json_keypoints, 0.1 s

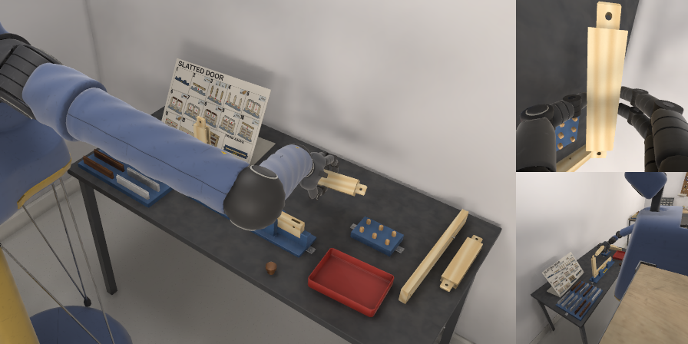R 735 -623 150, 71 -1 -70, 70 12 70, 42, tips 0 -31 176, 15 34 178, -15 34 178. Base. Camera -500 -1289 1331, 61 46 -64, 61 -80 0
{"arm": {"points": [649.3, -621.9, 234.8, 712.9, -627.0, 128.4, 756.4, -619.3, 172.4], "thumb": [0.0, -31.2, 175.8], "index": [15.2, 33.7, 177.8], "middle": [-15.2, 33.6, 177.9]}, "base": [0.0, 0.0, 0.000]}

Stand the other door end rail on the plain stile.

{"arm": {"points": [607.0, -623.2, 240.7, 690.6, -618.7, 151.5, 717.9, -627.6, 189.2], "thumb": [0.0, -6.5, 167.3], "index": [15.2, 12.9, 171.9], "middle": [-15.2, 12.0, 172.0]}, "base": [-0.1, 0.0, 0.000]}
